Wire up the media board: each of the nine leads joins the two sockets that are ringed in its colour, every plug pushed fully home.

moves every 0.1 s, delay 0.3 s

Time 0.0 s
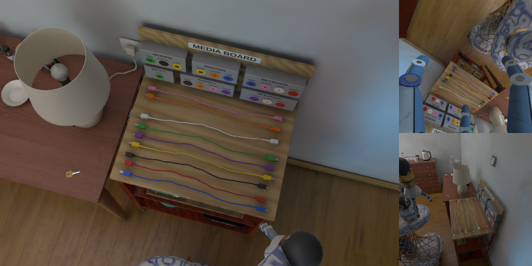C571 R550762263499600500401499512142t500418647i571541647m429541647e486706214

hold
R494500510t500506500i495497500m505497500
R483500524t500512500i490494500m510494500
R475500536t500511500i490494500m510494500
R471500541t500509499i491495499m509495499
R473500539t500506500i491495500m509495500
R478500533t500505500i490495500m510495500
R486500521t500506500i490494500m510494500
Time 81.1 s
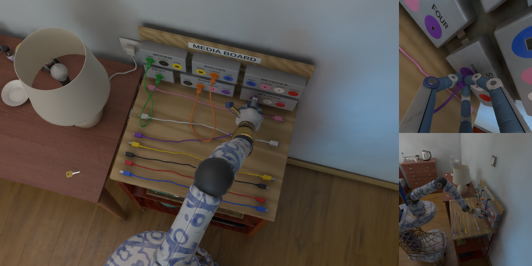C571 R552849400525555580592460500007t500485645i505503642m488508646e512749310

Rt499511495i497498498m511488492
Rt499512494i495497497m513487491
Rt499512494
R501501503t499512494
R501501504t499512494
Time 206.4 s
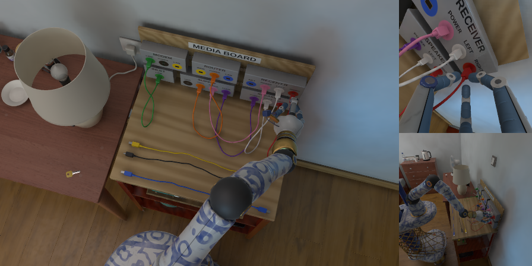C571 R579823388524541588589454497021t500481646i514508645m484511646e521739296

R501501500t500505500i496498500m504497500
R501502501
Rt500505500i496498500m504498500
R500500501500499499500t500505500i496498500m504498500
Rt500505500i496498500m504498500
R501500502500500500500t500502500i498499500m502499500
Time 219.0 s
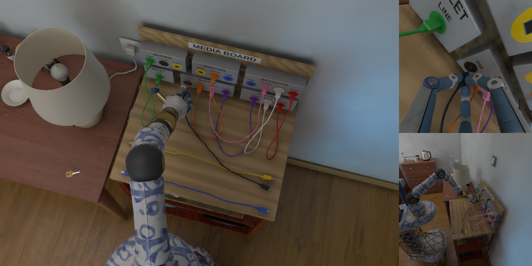C571 R490850412528557578592460496009t500486645i507504643m487508646e470747318

R501500506
R501499505
R502499505
Rt500506498i499499500m507493496
Rt500505498i501500500m506494496
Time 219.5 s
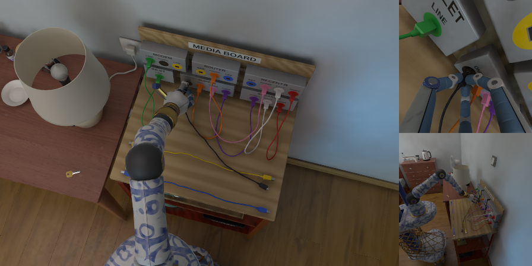C571 R491850415527558577592461497009t500486645i507504643m486507646e470749319

Rt500506498i499499499m508493496
Rt500507497i497498498m509492495
Rt500509496i495498497m511491493
Rt500510495i495497497m513490492
Rt500511495i495497497m514489492
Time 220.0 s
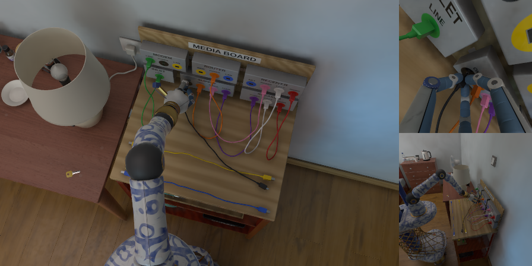C571 R491850416527558577592461497009t500486645i507504642m486507646e470749319

Rt500511494m514488491
hold
R501500503
R502500505
R502501506
R503501506
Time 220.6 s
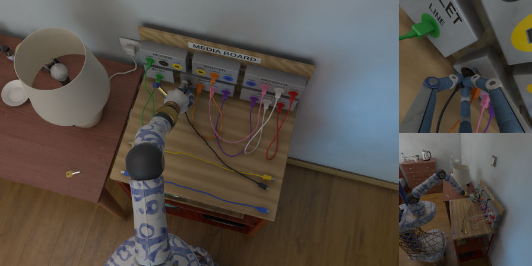C571 R491850416527558577592461497005t500487645i502502640m487507646e470749319

R503501506
R503501507
Rm514490492
R503501505
hold
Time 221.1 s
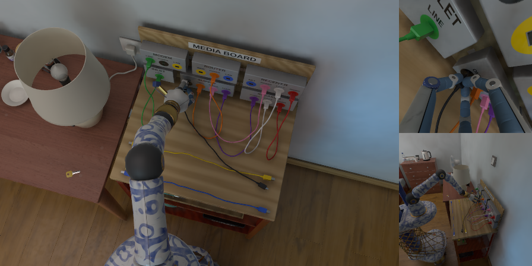C571 R491850417527558577592461497005t500486645i502501639m487507645e470750319

hold
R501500502t500506497i499499499m508494496
R499500499t500501500i499500500m501499500
R499500499t500499500i501500500m499500500
R500500499t500498500i502501500m499500500
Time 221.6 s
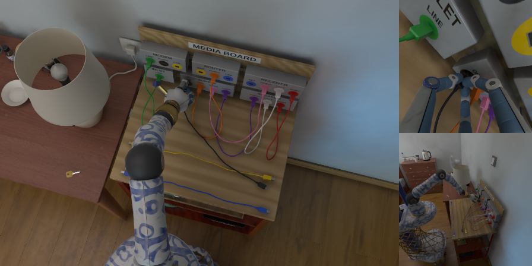C571 R491850417527558577592461497005t500486645i502501639m487507645e470750319

R500500497502499499500t500498499i503502500m498500499
R499501494504498498500
R499501491507497497500t500499500
R499502490508495496500
R500503490509494496500
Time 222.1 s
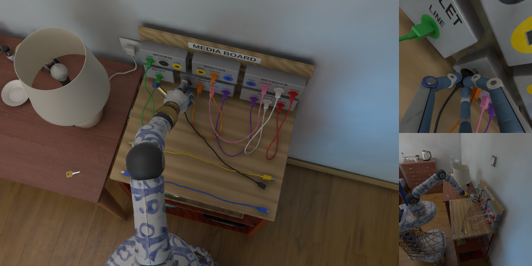C571 R491850417527557578592460497009t500484645i503502639m485509646e470749319

R500503491509495496500t500499501i505503503m500500501
R500502494506497498500t500498501i509505505m499501501
Rt500498501i510506506
Rt500498501i508504505m499501501
Ri505503503m499501501
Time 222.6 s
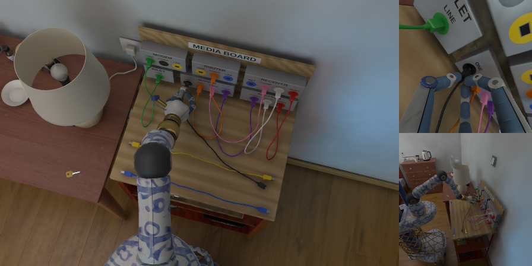C571 R490850412524543587589455498012t500483645i505503640m484508645e475751320

R500500500t500502500i501500501m502500500
R499501500500500499500t500505500i497498500m504498500
R498502500i496498500m505498500
R499502500t500505500i496498500m504498500
Rt500505500i496498500m504497500
R500500501t500505500i496498500m504497500
